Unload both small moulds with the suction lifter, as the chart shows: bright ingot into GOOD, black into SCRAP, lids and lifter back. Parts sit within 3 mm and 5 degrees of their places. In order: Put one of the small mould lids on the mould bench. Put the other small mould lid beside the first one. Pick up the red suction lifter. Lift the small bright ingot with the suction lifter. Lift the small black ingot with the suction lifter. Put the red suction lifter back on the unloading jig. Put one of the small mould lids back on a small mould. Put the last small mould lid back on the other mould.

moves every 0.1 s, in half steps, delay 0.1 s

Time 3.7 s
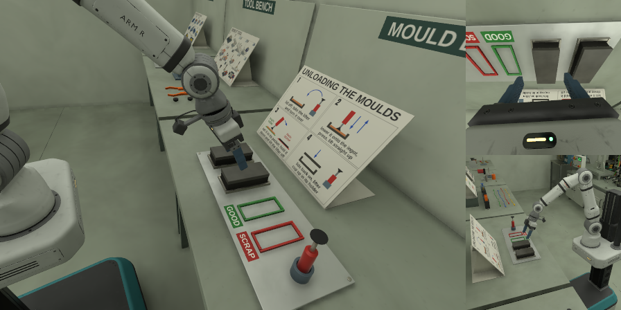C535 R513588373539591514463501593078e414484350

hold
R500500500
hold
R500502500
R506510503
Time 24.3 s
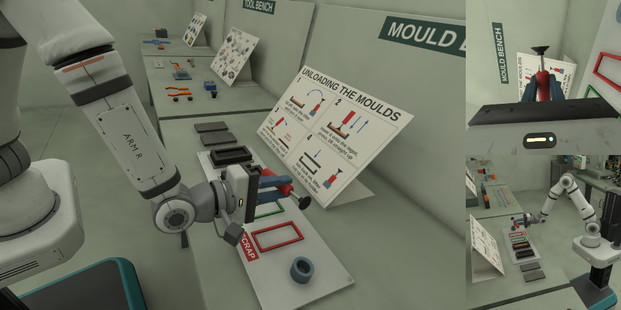C535 R537579343594505534496600497023e437495334

R478502561575506537500
R478500561575508537500
R478500561575508537500
R476500562573510537500
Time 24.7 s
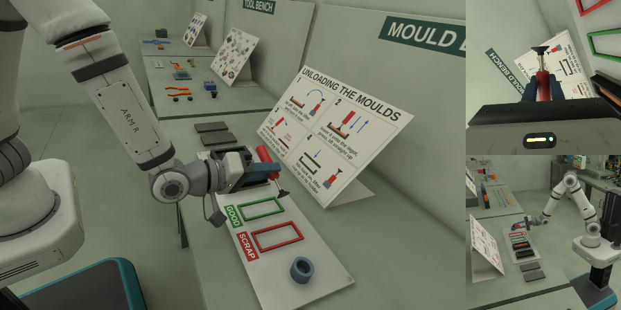C535 R532579355594512533472582549023e432491341

R478500561573510537500
R478502561575510537500
R478504559573512535500
R479508557565512532500
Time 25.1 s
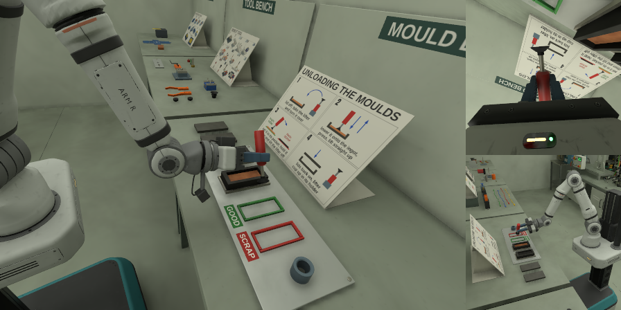C535 R528580368592518534462536585023e427488347

R482518549549508524500
R487526538534506516500
R491526523517502508500
R494522513506500503500
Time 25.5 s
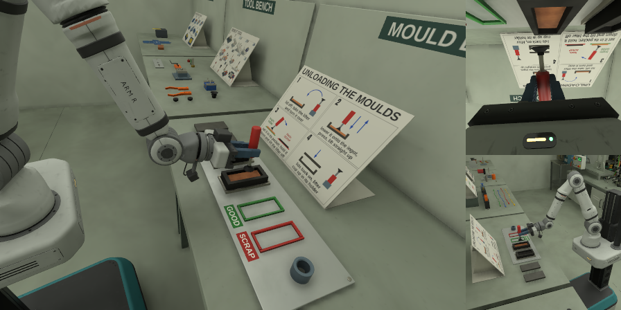C535 R524584377591521535464501593023e428489351

hold
R500504500
hold
hold
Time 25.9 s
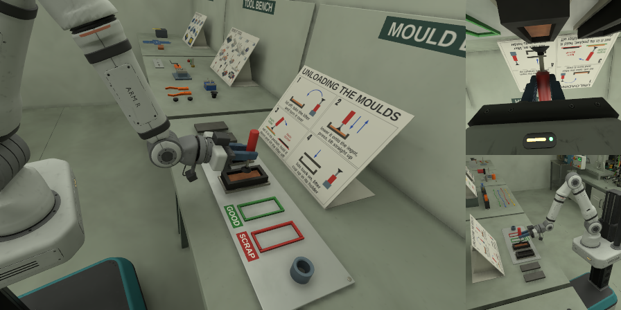C535 R524586378591521535464500593023e430490352

R498508500
R498518500
R498528500
R500528500
